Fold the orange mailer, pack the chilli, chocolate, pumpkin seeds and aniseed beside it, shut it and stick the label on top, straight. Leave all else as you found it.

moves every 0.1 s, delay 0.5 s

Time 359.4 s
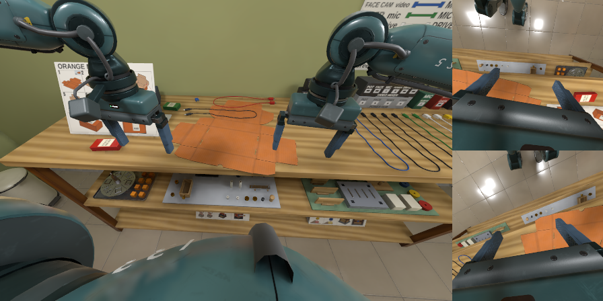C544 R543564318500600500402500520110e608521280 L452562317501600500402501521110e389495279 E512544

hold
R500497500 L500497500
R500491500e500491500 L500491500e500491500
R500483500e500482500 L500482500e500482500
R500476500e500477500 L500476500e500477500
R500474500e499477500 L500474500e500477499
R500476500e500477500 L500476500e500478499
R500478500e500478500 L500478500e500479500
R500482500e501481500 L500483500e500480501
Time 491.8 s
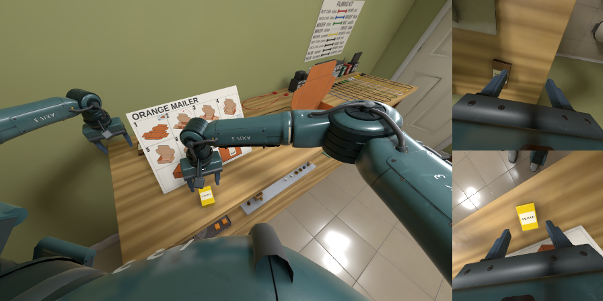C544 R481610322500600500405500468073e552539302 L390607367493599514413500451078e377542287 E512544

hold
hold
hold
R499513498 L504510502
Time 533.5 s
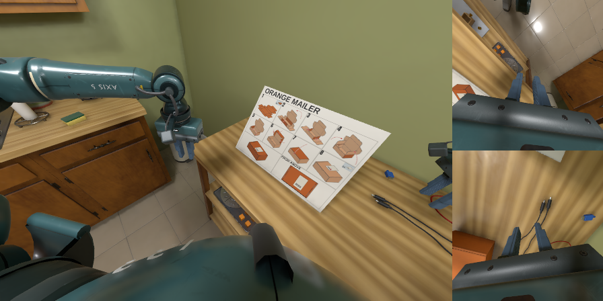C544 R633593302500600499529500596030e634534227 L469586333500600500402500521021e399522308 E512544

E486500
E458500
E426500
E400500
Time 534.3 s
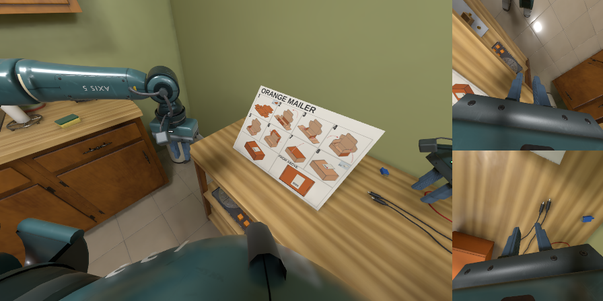C544 R628593310500600500524500597030e634534235 L463586331500600500401500515021e394522303 E509544

hold
hold
hold
hold
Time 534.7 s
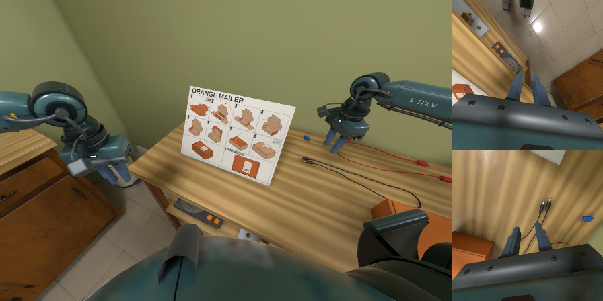C544 R584593356500600500481500598030e620534290 L426586307500600500404500473021e374522253 E485544

hold
R521509503500510500500
R542518505500520500500
R551522505500524500500
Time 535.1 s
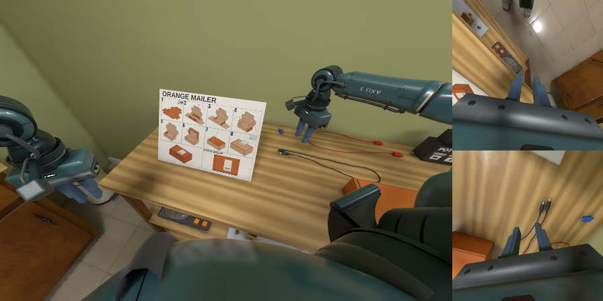C544 R569593365500600500470500595030e613534304 L417586298500600500407500462021e372522238 E478544

R550521506500524500500
R550521506500524499500
R547523506501523499500
R535533504501518500500
R521540502500512500500
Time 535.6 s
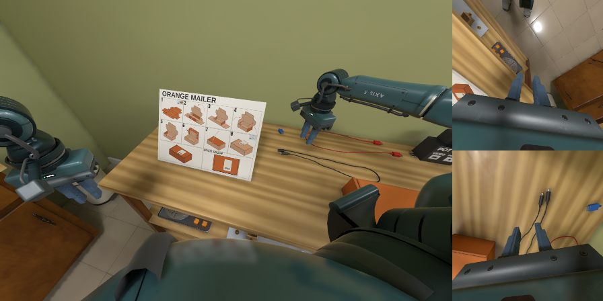C544 R578597366500600500484500599030e615536301 L417586298500600500407500462021e373522238 E478544

R508527501500506499500
R502509500
hold
R500500500
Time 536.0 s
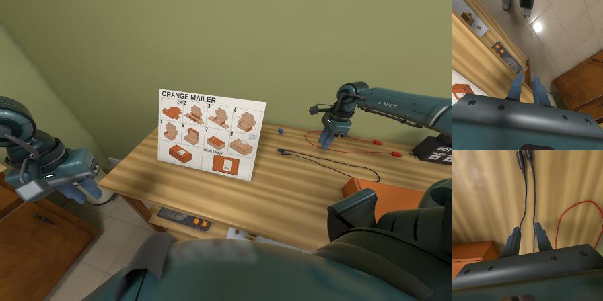C544 R599606369500600500520500598030e617539297 L417586298500600500407500462021e372522238 E478544

hold
R499503500500500500492
R500515501
R501526502
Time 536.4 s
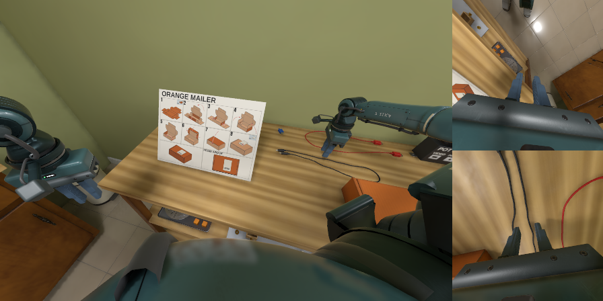C544 R605617370500600500531500595030e616540299 L417586298500600500408500462021e372522238 E478544

R501523502
R500513501
hold
hold
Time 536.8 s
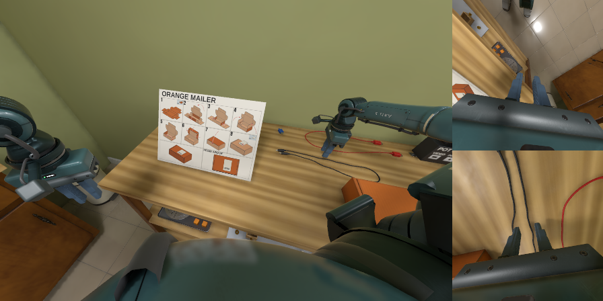C544 R605618370500600500531500595026e616540299 L417586298500600500408500462021e372522238 E478544

R500500500500500500478
hold
hold
hold
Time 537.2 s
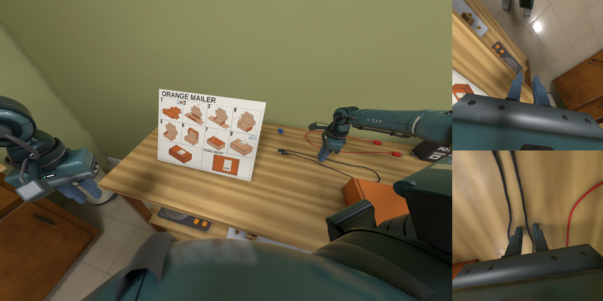C544 R605627371500600500531500595022e614541303 L417586298500600500407500462021e372522238 E478544

hold
hold
hold
hold
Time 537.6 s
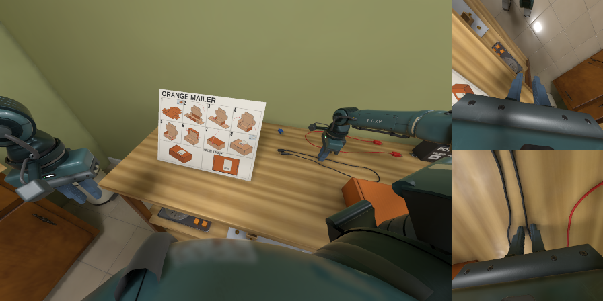C544 R605627371500600500531500595010e614541302 L417586298500600500407500462021e372522238 E478544

R500496500
R499492502
R495493510
R491497519
R489500523
R489501523
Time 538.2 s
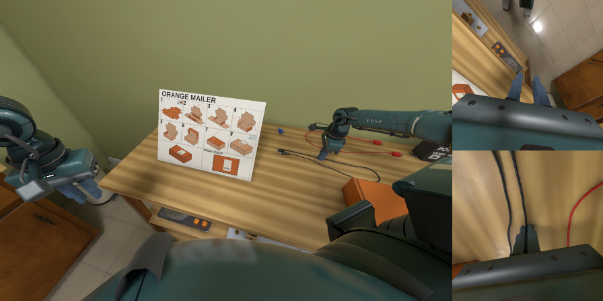C544 R605627371500600500531500595003e614541302 L417586298500600500407500462021e372522238 E478544

R491503520
R492505517501500500535
R495504510
hold
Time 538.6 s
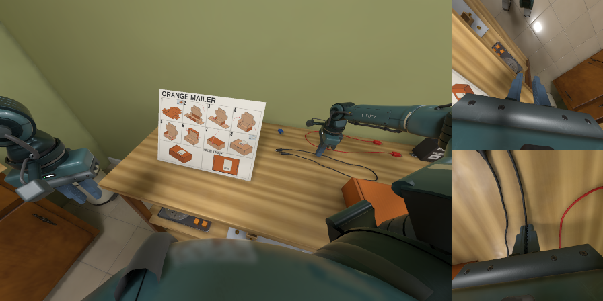C544 R601624377500600499531500595003e609541308 L417586298500600500408500462021e372522238 E478544

hold
hold
hold
R500498500
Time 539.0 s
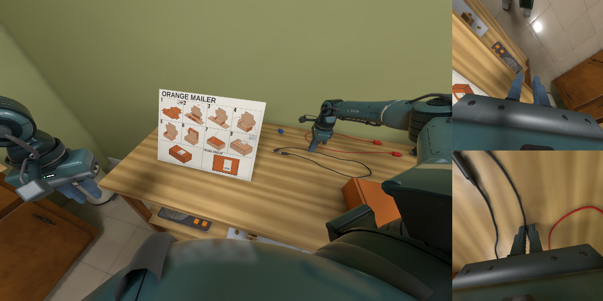C544 R598626384500600500531500595013e604542314 L417586298500600500407500462021e372522238 E478544

R500489500
R500478500
R500473500
R500474500
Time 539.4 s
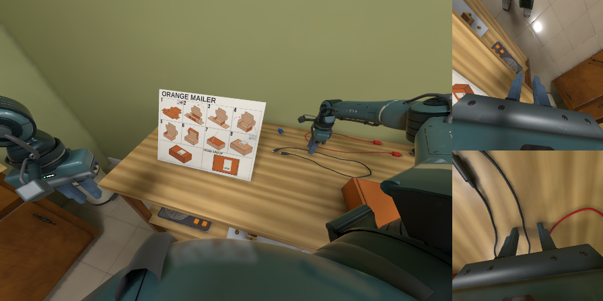C544 R598626384500600500531500595038e603542315 L417586298500600500407500462021e372522238 E478544

R500484500
R500495500
hold
hold
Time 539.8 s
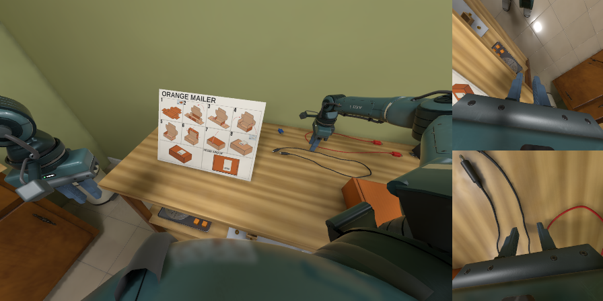C544 R598619384500600500531500595038e604541314 L417586298500600500408500462021e372522238 E478544

R512502502499496495490
R523503504498492491500
R528504505497490489500
R527505505497490488500
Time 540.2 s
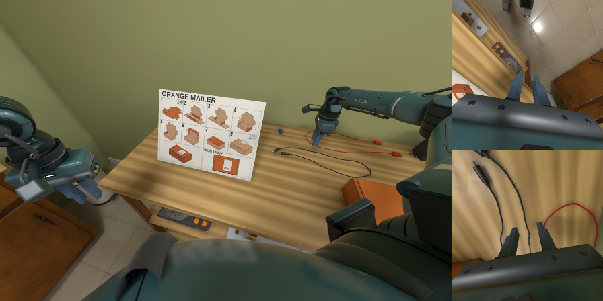C544 R598614384500600500531500595038e606539312 L417586298500600500408500462021e372522238 E478544

R526507504498491488500
R523511504498491488500
R515518502498491489500
R506523501499491490500
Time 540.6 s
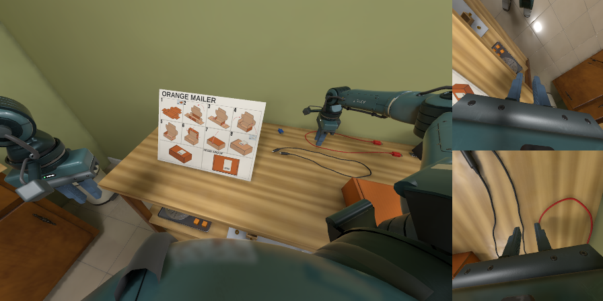C544 R604615386509600499524499597028e604539314 L417586298500600500407500462021e372522238 E478544

R502519500499494493500
R500511500
R500504500e500506500
hold
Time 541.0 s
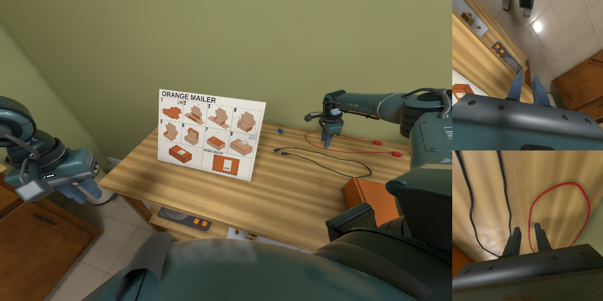C544 R615620387528596498508500600028e599542318 L417586298500600500407500462021e372522238 E478544

hold
R500500500501500500472
hold
hold
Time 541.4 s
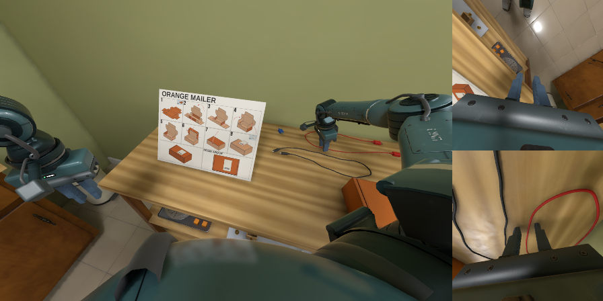C544 R615626388534594499503500600028e598545319 L417586298500600500408500462021e372522238 E478544

hold
hold
hold
hold
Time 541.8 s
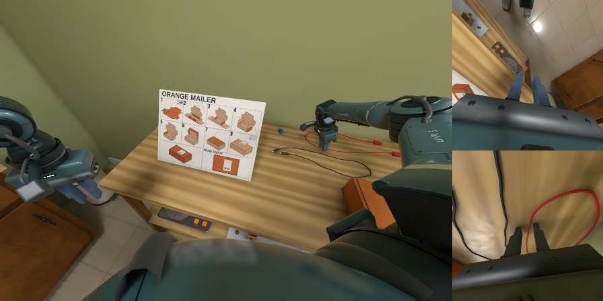C544 R615626387534594499503500600020e598545319 L417586298500600500408500462021e372522238 E478544

hold
R500496501
R498493501500501500500
R487494505500507500500
R476498510500513500500
R472503513499516499500
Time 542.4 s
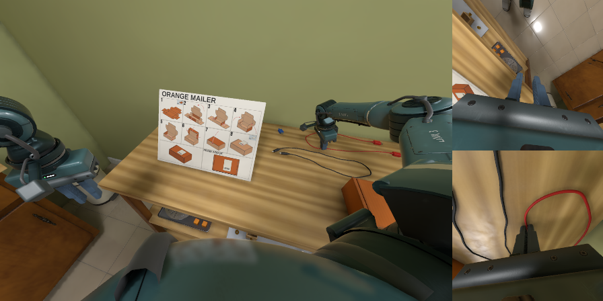C544 R615626387534594499503500600003e599545319 L417586298500600500407500462021e372522238 E478544

R475505511500515499533
R485504506500509500500
hold
R500500500
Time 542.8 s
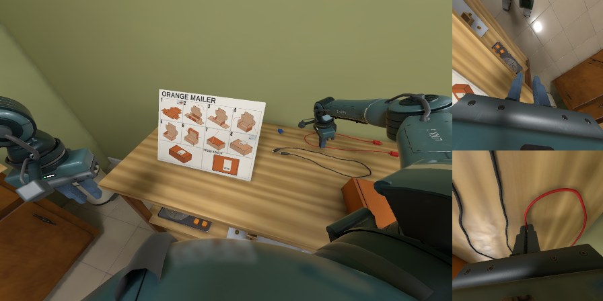C544 R612624389534594497510500599003e597544320 L417586298500600500408500462021e372522238 E478544

hold
hold
R500496500
R500478500
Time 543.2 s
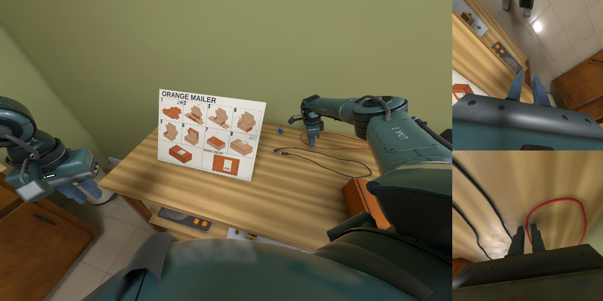C544 R603625392533594490527501596019e586548327 L417586298500600500408500462021e373522238 E478544

R500462500
R500471500500501500500
R500489500
R500500500
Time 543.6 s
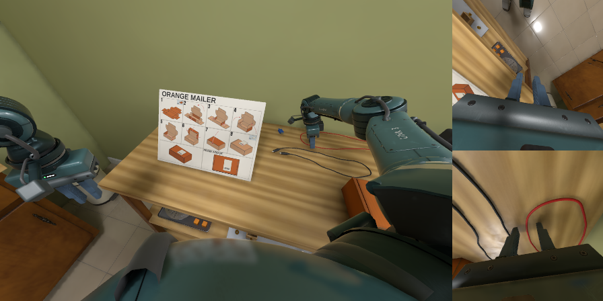C544 R603625392533594490527500596036e585548327 L417586298500600500407500462021e372522238 E478544

hold
R498499501501499501492
R488493506507493508500
R477486511514487516500
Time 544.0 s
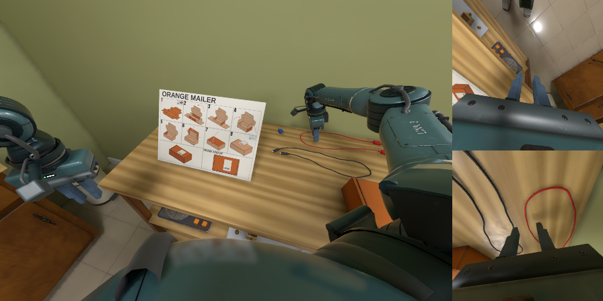C544 R603614393533594491527500596036e589542326 L417586298500600500408500462021e373522238 E478544

R472482512518484519500
R470482512518483520500
R467486513517484520500
R465489513517484520500
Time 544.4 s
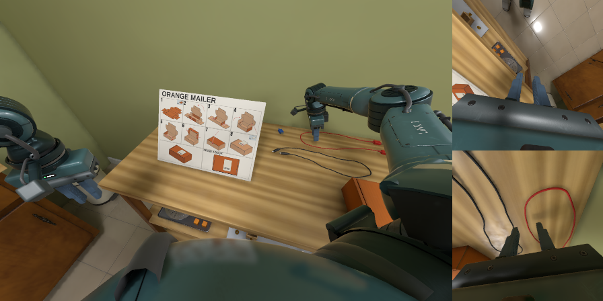C544 R602613393531595493526499597032e589542325 L417586298500600500408500462021e372522238 E478544

R463493512518484520500
R461496511518483520500
R459498510518483520500
R458499510518483520500
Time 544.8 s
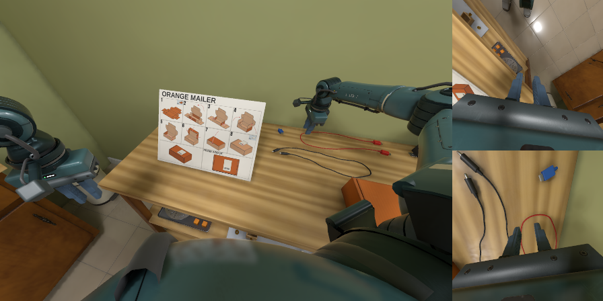C544 R590606398502598521505479598028e603538315 L417586298500600500407500462021e372522238 E478544

R459499511517484519500
R459499511517484519500
R458501509517484518500
R458502508516486517500
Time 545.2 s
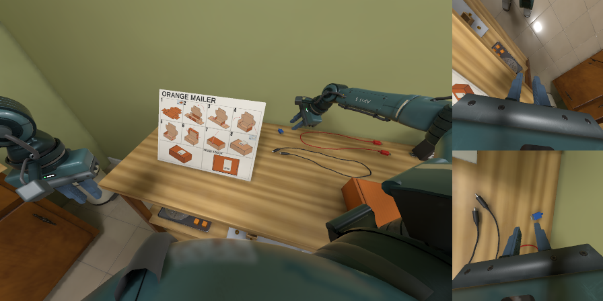C544 R574603403467585542492454588028e609541309 L417586298500600500408500462021e372522238 E478544

R456503504514488515500e482524513
R454505501511490512500
R452506498508492509500
R450509497506494506500
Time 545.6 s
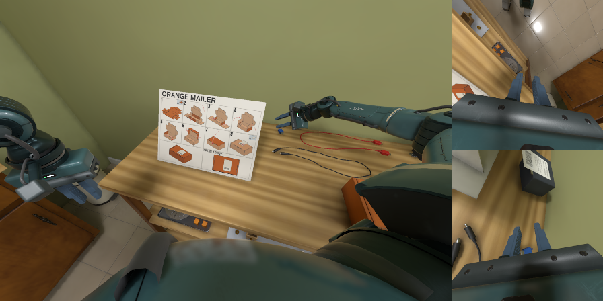C544 R556602407435559549490430571028e608547310 L417586298500600500408500462021e372522238 E478544

R450509499504497504500
R453508500503498503500e479522507
R471505500e486517503
R491502500
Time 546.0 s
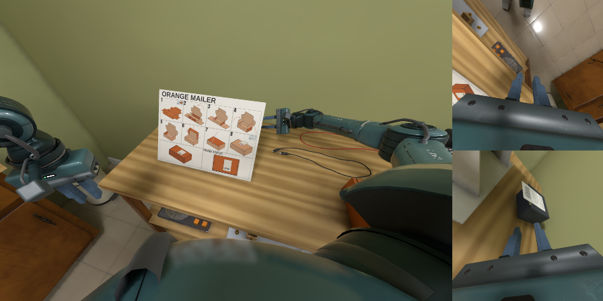C544 R537604409418535545495417555028e600557315 L417586298500600500408500462021e372522238 E478544

hold
hold
hold
hold
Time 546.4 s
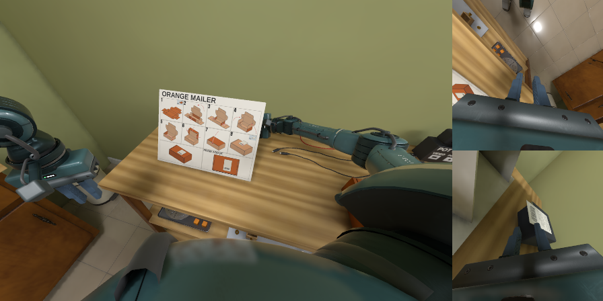C544 R516608408414527542497413550028e592566318 L417586298500600500408500462021e373522238 E478544

R489500507
R479501513
R475501514
R480499512
R489496507
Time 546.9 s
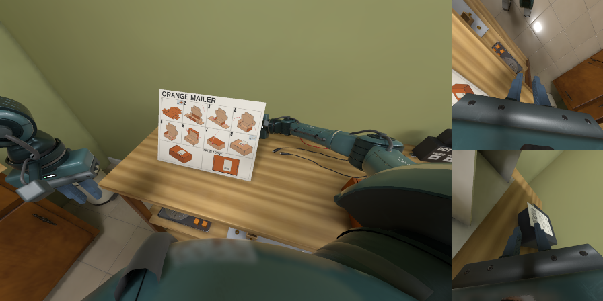C544 R516608408414528543497413550028e590568319 L417586298500600500407500462021e373522238 E478544

R497492502
R500491500
R501491500
R500495499
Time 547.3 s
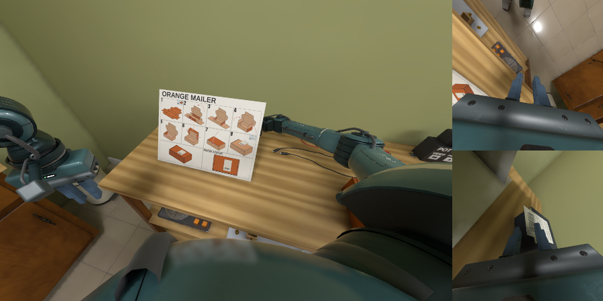C544 R508608413414528542497414550028e583569322 L417587298500600500408500462021e373522238 E478544

R500498499
hold
hold
R500500500500500500472
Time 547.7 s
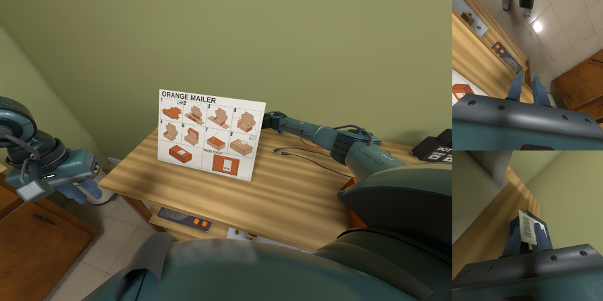C544 R506605414414528542497413550028e581568324 L417586298500600500407500462021e372522238 E478544

hold
hold
hold
hold
hold
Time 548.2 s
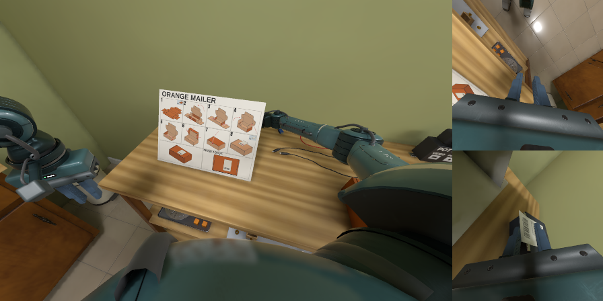C544 R506604414414528542497413550028e582567324 L417586298500600500407500462021e372522238 E478544

hold
hold
R500495501
R500488503
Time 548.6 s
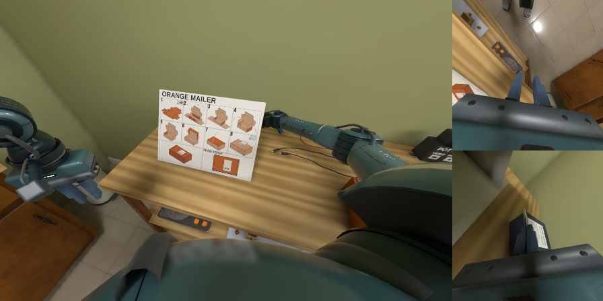C544 R506604414414528542497413550000e582567324 L417586298500600500408500462021e372522238 E478544

R500480505
R500475508
R499472510
R501469512
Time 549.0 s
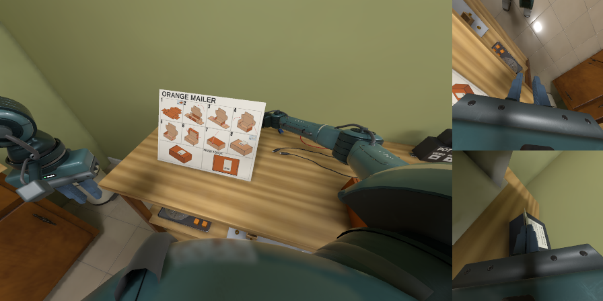C544 R506604414414528542497413550000e582567324 L417586298500600500408500462021e372522238 E478544

R510465511
R522464508
R534474494
R540486479e540488479
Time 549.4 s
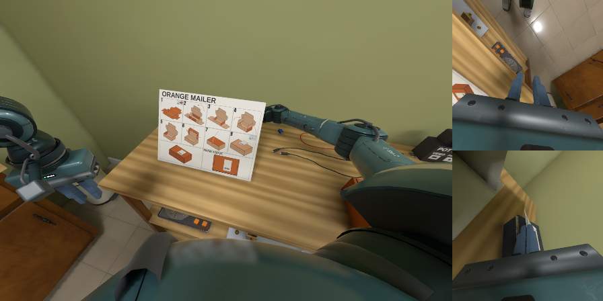C544 R506596415414528542497413550000e582564325 L417586298500600500408500462021e372522238 E478544

R542493470e544490473
R540494467e541491470
R537496464e539489465
R534497461
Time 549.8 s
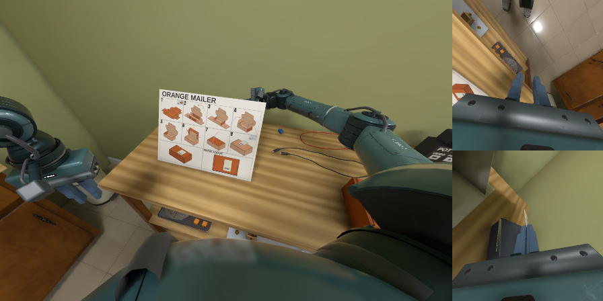C544 R512580420414528542497413550000e587555325 L417587298500600500408500462021e373522238 E478544

R533498460
R531498463
R519499476
hold
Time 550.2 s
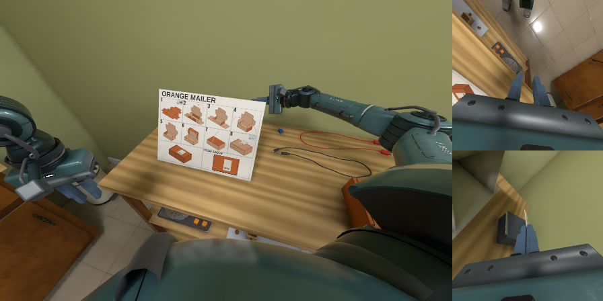C544 R528577409414528543497413550000e601551315 L417586298500600500407500462021e372522238 E478544

hold
hold
B499499499
B497496496
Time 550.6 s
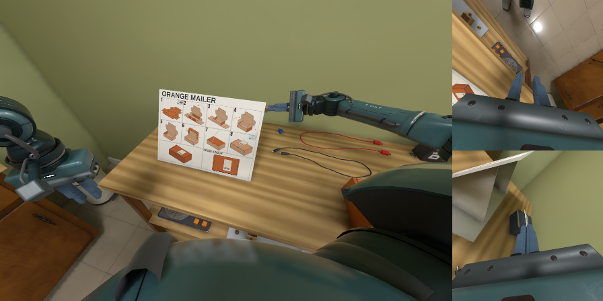C544 R542576393414528543497413550000e615546300 L417586298500600500408500462021e372522238 E478544

B494491489
B490485482
B485479474
B481474468
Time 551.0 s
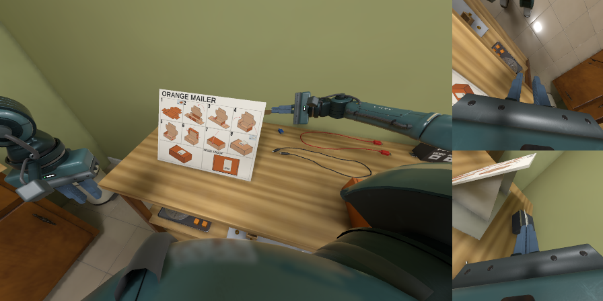C544 R544576390414528542497413550000e617545298 L417586298500600500408500462021e372522238 E478544

B479471464
B477468461
B476466458
B475466457
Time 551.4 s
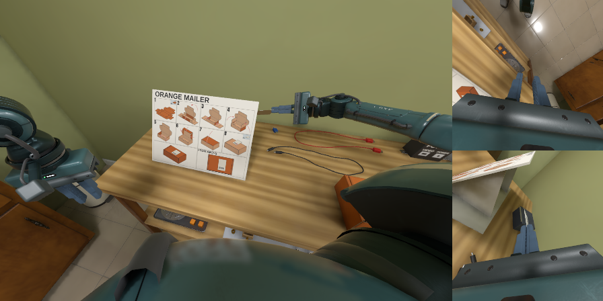C544 R544576390414528542497413550000e617545298 L417586298500600500407500462021e373522238 E478544

B476467459
B477469461
B480473465
B483477471
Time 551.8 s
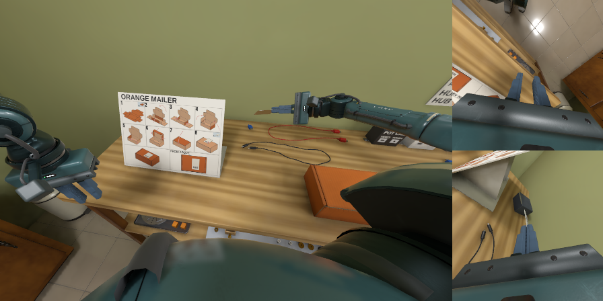C544 R544576390414528542497413550000e617545298 L417586298500600500407500462021e373522238 E478544

B487481477
B491487484
B495494492
B498497496
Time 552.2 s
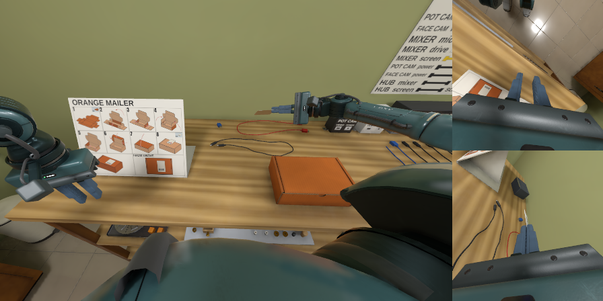C544 R544576390414528542497413550000e619545296 L417586298500600500408500462021e374522239 E478544

B499495495
B498489489
B495482482
R503500500 B493477477
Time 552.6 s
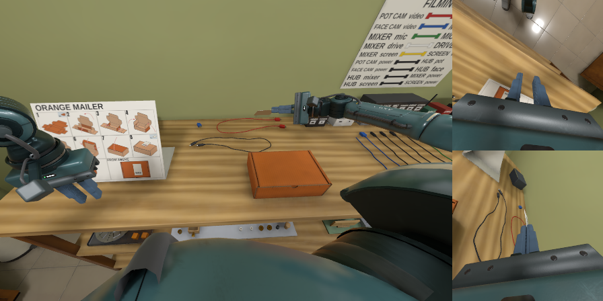C544 R544576390414527542497413550000e616545298 L417586298500600500408500462021e372522238 E478544

B492473473
B491469469
B490467466
B490465464
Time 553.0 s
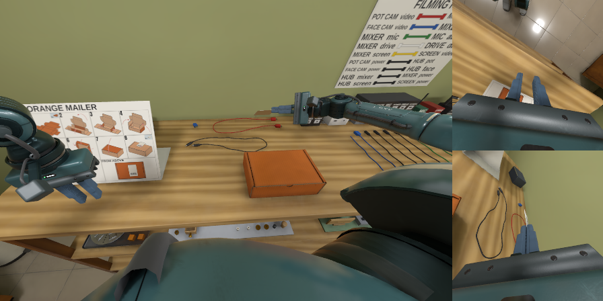C544 R544576390414528542497413550000e617545298 L417587298500600500407500462021e373522238 E478544

B489464463
B489464464
B490466465
B491468467
